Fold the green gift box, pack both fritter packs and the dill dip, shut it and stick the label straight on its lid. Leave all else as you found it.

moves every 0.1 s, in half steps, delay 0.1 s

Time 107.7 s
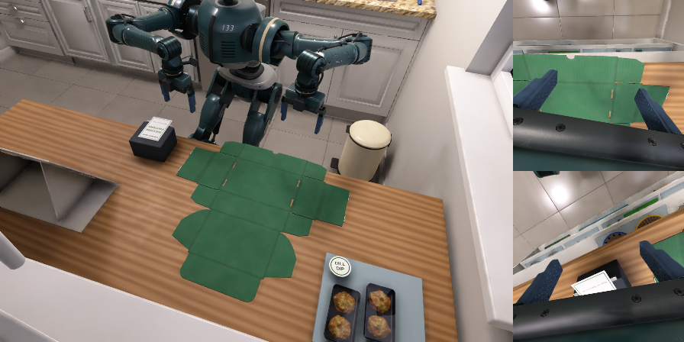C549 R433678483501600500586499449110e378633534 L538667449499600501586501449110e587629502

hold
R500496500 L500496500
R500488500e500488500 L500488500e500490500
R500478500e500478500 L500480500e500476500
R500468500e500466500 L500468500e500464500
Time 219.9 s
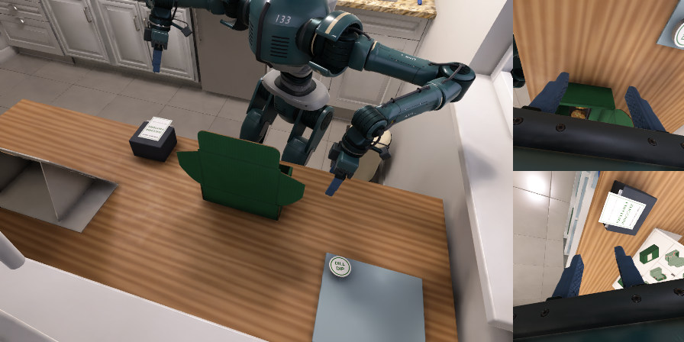C549 R416644489476594476529483406045e406618569 L556670388480598497472491404080e630614432

L515494378497500486500
L510494376495500485500
L508494373493498485500
L510496376495498485500
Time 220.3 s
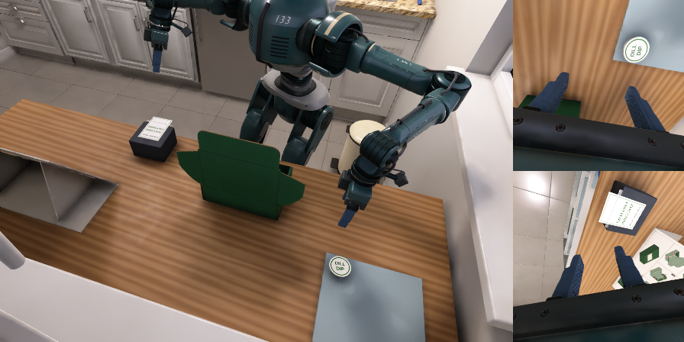C549 R416644489476594476529483406045e406618569 L560668362489599495471492405080e621612419

L507508389496500488500
L505526412495500490500
L502554448
L500576477
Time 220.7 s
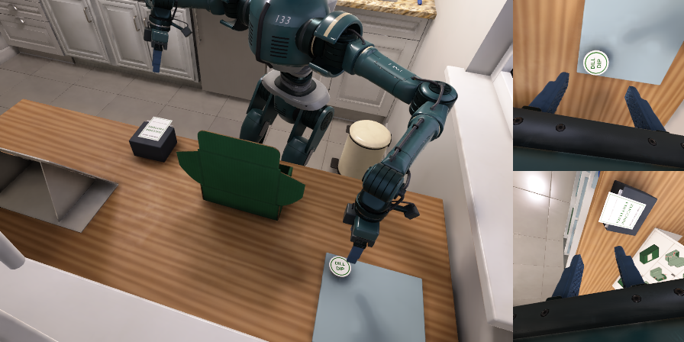C549 R416644489476594476529483406045e406618569 L561672341497600493471492405080e608612407

L498572493
L499550497498500499500
L499526497
hold
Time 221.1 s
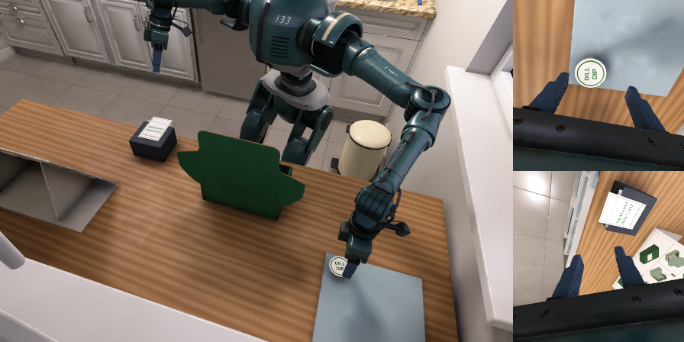C549 R416644489476594476529483406045e406618569 L561685340498600492471492405080e604615404

L500500500
hold
L499502502
L496514505
L495528509e499496497
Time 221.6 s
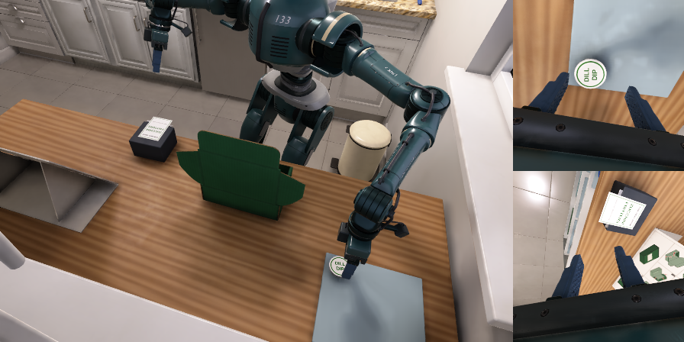C549 R416644489476594476529483406045e406618569 L561685340497600492471491405080e604615404

L491544514500502500500
L491552514
L494556511
L497548503
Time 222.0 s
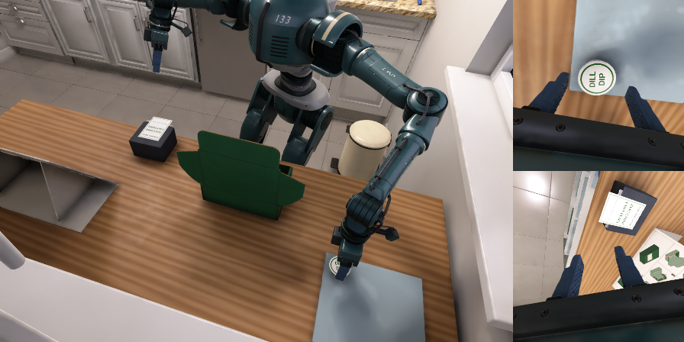C549 R416644489476594476529483406045e406618569 L559695342498600492470492405080e603615404

L500536500
L500524500
L500512500
hold
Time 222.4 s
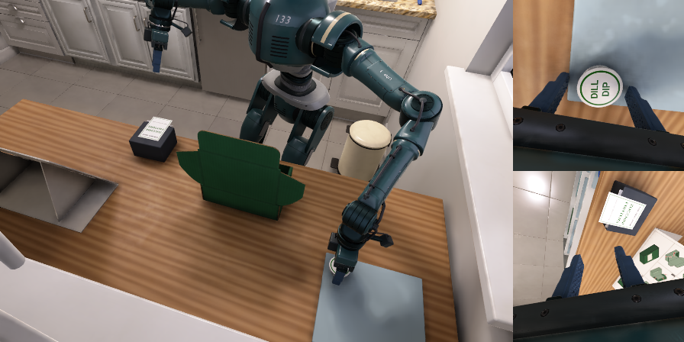C549 R416644489476594476529483406045e406618569 L559702342497600492470491405080e601617403

hold
L500500500500500500497
L500500500500500500497
L500500500500500500497
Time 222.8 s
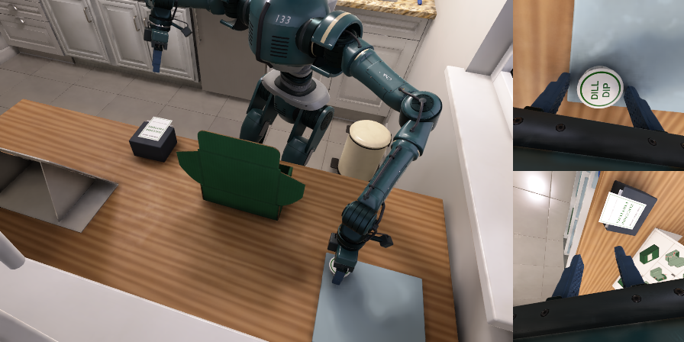C549 R416644489476594476529483406045e406618569 L559702342497600492470491405077e601618403

hold
L500500500500500500497
hold
L500500500500500500497
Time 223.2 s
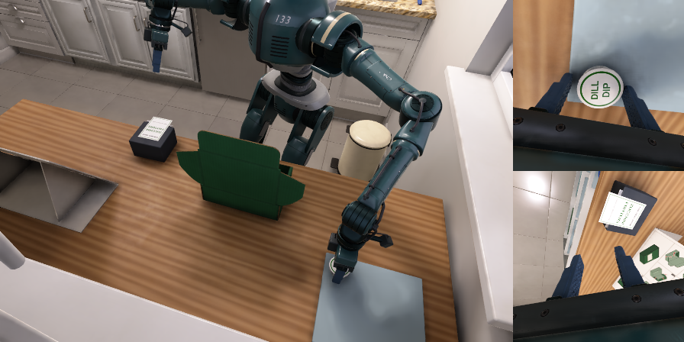C549 R416644489476594476529483406045e406618569 L559702342497600492470491405071e601618403

hold
L500500500500500500497
hold
L500500500500500500497
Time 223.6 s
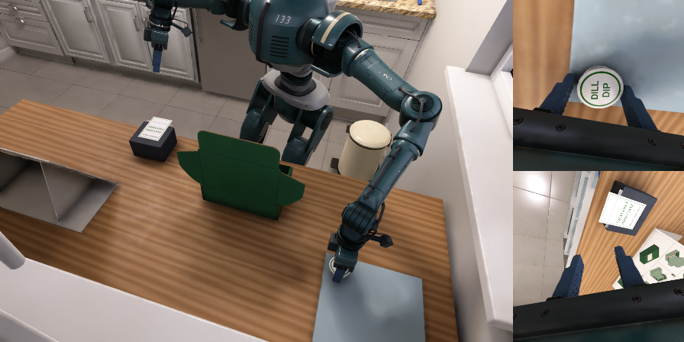C549 R416644489476594476529483406045e406618569 L559702342497600492470491405065e601618403

hold
L500500500500500500497
hold
L500500500500500500497
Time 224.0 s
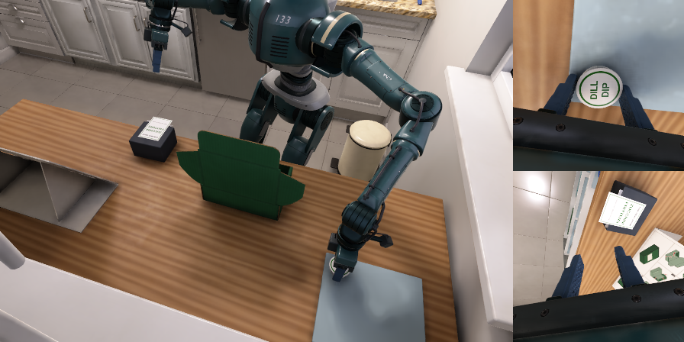C549 R416644489476594476529483406045e406618569 L559702342497600492470491405059e601618402

hold
L500500500500500500497
hold
L500500500500500500497
L500500500500500500497
L500500500500500500497
L500500500500500500497
L500500500500500500497
L500496500500500500497
L500480500500500500497
L500458500500500500497
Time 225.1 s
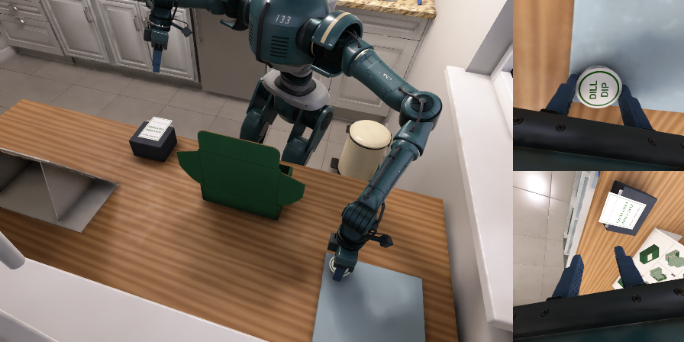C549 R416644489476594476529483406045e406618569 L559702342497600492470491405057e601617403

L495434507500500500497
L489418517500500500497
L480412544
L469416567500498500500
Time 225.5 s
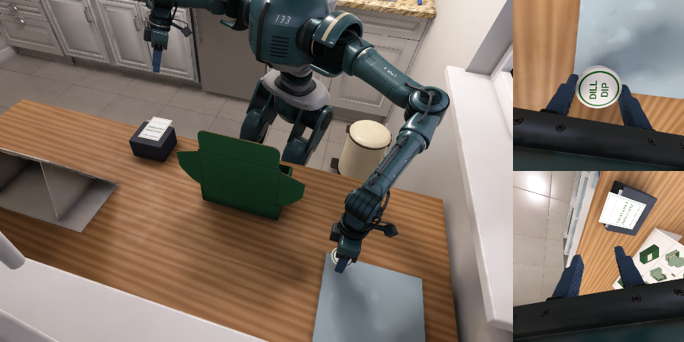C549 R416644489476594476529483406045e406618569 L558689344497600492470491405057e605615405

L461422584
L453426593
L450434601502500501500
L451444605
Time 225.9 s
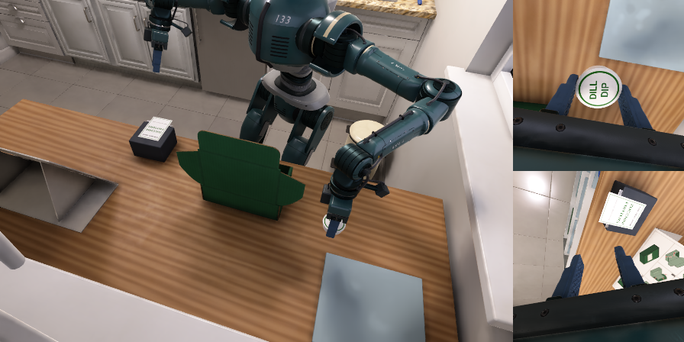C549 R416644489476594476529483406045e406618569 L550672361498600491471491405057e612612410

L446452612
L443460615502500501500
L440468612
L433476607503500503500
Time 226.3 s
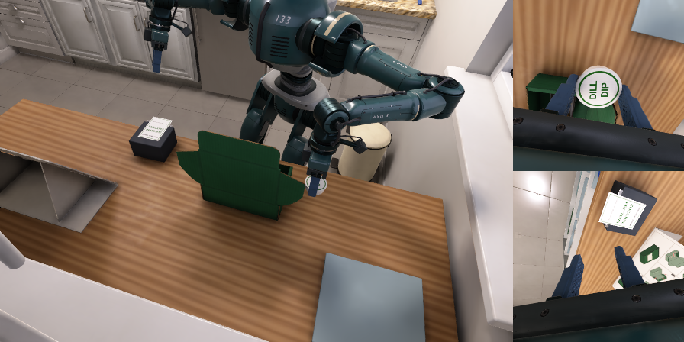C549 R416644489476594476529483406045e406618569 L540661384498600491470490405057e613611410

Re499500502 L422486597e437486458
L411494585e410480448
L398500569e388480444
L389510557
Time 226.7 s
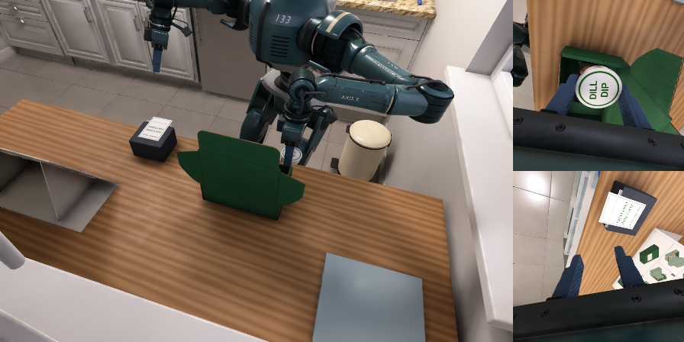C549 R416644489476594476529483406045e406618569 L524657405497600491471491405057e600609402

L383516546
L377522540
L381528533
L393536529e386506498
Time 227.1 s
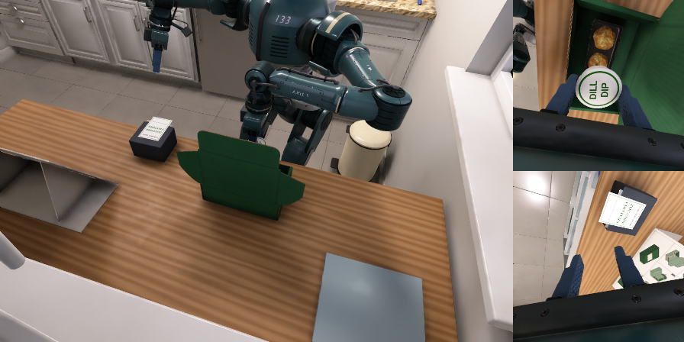C549 R416644489476594476529483406045e406618569 L500660415498600492471491405057e571607393

L421552518
L446566508
L474568501
L492556497
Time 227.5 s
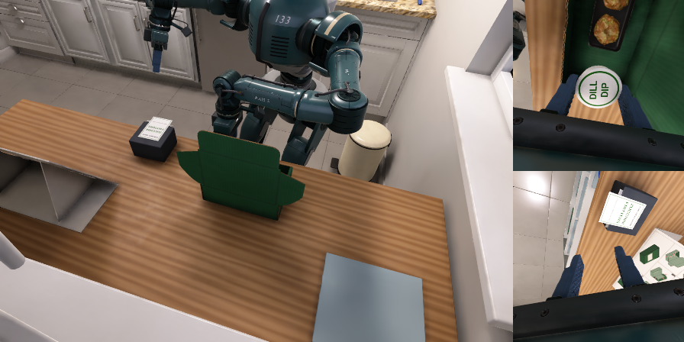C549 R416644489476594476529483406045e406618569 L482671419498600492471492405057e551611393

L499532497
hold
hold
hold
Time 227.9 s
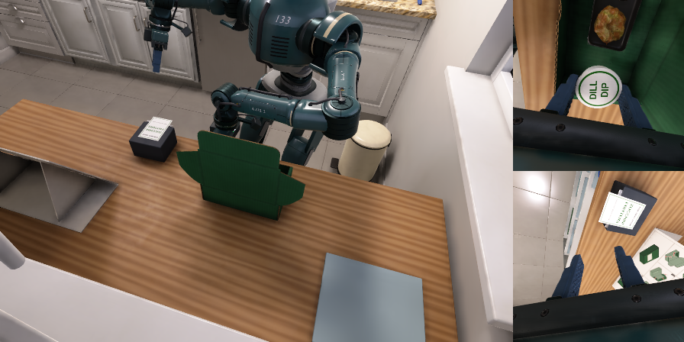C549 R416644489476594476529483406045e406618569 L481678419498600492471491405057e550615394

hold
L494510500500502500500
L487526501
L485550501
L488568498
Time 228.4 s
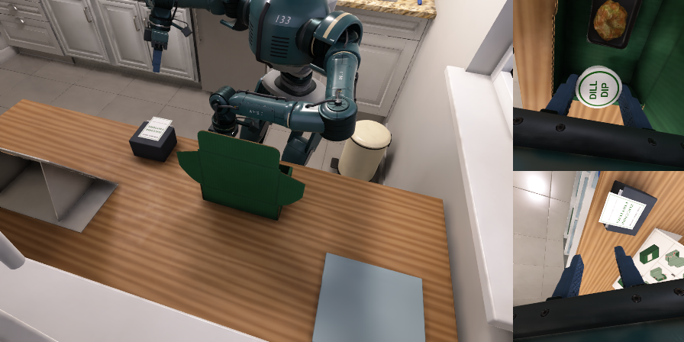C549 R416644489476594476529483406045e406618569 L479682419498600492470491405057e549616394

L493576495
L496572494e492528505
L500558496
L499542497
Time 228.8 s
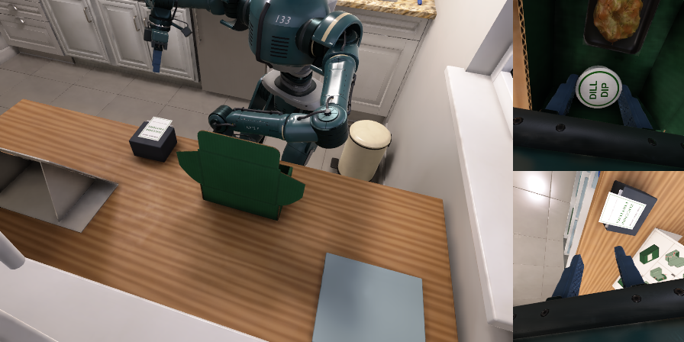C549 R416644489476594476529483406045e406618569 L477697418498600492470492405057e546623395

L499528497
L501520498500500500519
hold
hold
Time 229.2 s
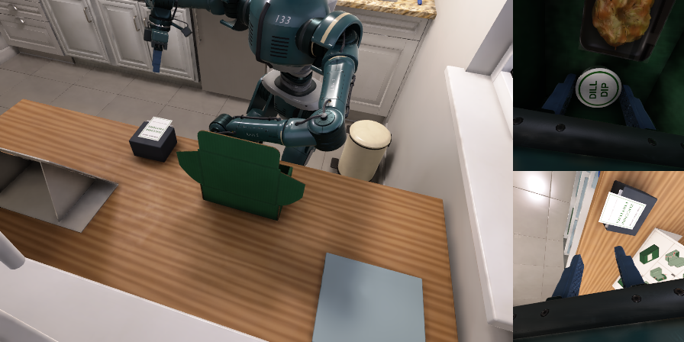C549 R416644489476594476529483406045e406618569 L477703417498600492470492405066e545627396

hold
hold
hold
R496494492501506498500 L499478502
R492488482500514494500 L500452504
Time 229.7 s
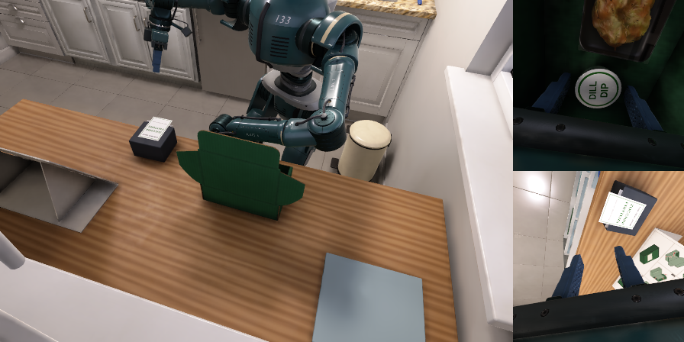C549 R416644489476594476528483406045e406618569 L477703417498600492470492405076e545627396

R490482469501524492500 L500420504
R489476462503530491500e490482441 L502400507
R488474457504534489500e491470437 L500388506
R487474459504534489500e494466447 L499388508500504500470e504444495
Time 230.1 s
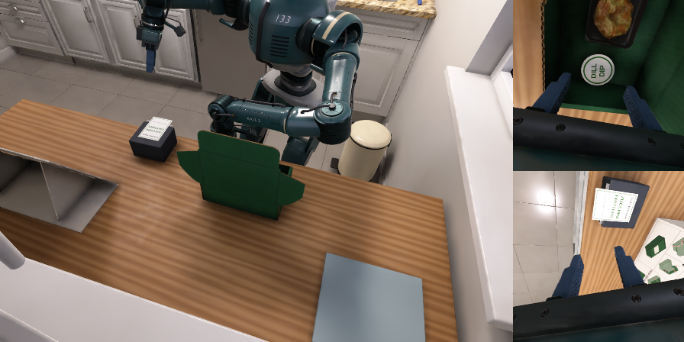C549 R414640482478596482509484402045e405616560 L478685419497600492470491405076e547620394

R485474458504534489500 L496384505503510499500
R485472458502534490500 L491378501503516499500
R485476458502534490500e504454459 L490378498503520497500
R485474458502534488500e507438464 L486376497503522497500
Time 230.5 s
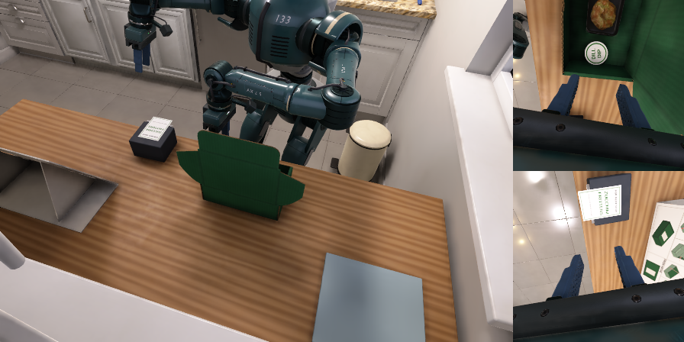C549 R411634473483598490483487402045e404611547 L477659420497600493462492408050e548608394

R485472458502534488500e510450457 L483380494503524497500
R485474458504534489500e512460455 L482390485504526495500
R485474458503534491500e515458454 L476406468503526497500
R486474457502534490500e517462455 L467422450503526497500
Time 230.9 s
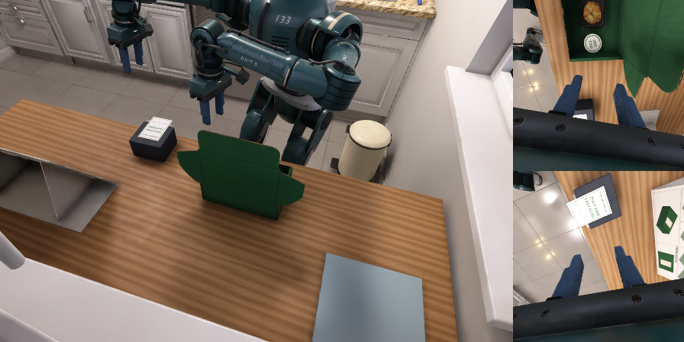C549 R408628464490599496457492410045e406599538 L473634417498600497445496417046e544597396

R486474457502534490500e521460454 L459442425503526497500e470460519
R485476458502532490500e523462455 L455460413503526497500e465466521
R488480468501526492500e520470463 L461476422501522498500e461482520
R491484478502518494500e517480472 L471488440501516498500
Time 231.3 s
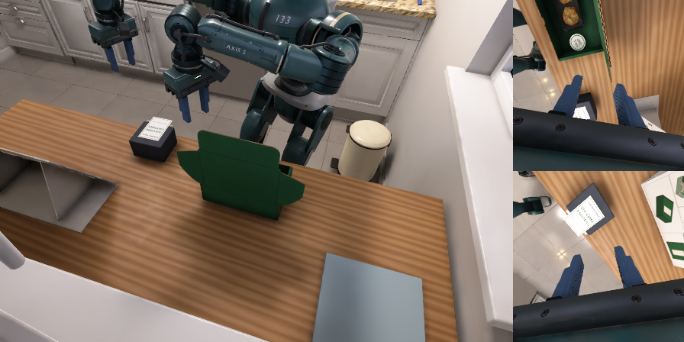C549 R405623455498600499436498423045e410591528 L464623402500600500430500429046e538589400

R495492490501510496500e509488486 L485496467
Re503496499 L494500487
hold
R500500500
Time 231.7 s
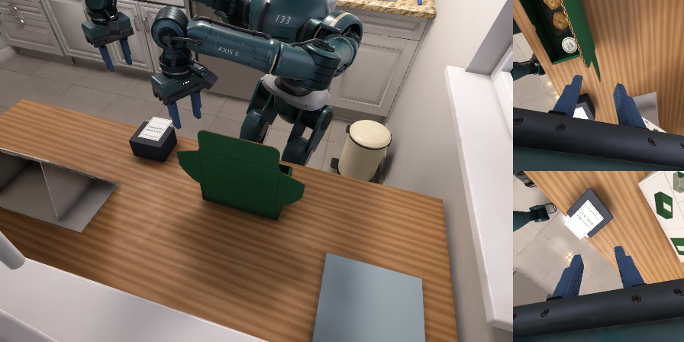C549 R405621453500600500432500427045e412588524 L461621396500600501426500432046e533588402

hold
hold
B500500504
B500500514
B500500529
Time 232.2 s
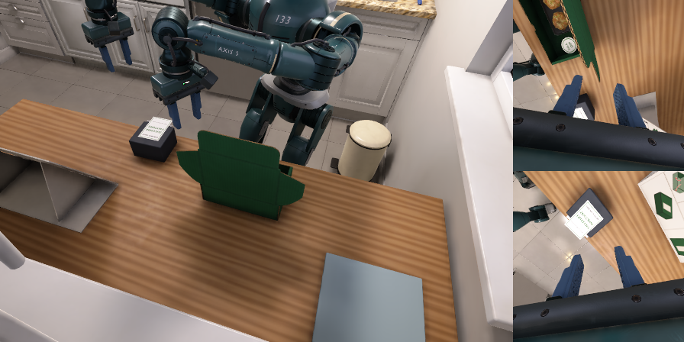C549 R405622453500600500432500427045e412588524 L462621396500600500427500432046e533589402

B500500544
B500500556
B500500564
B500500571
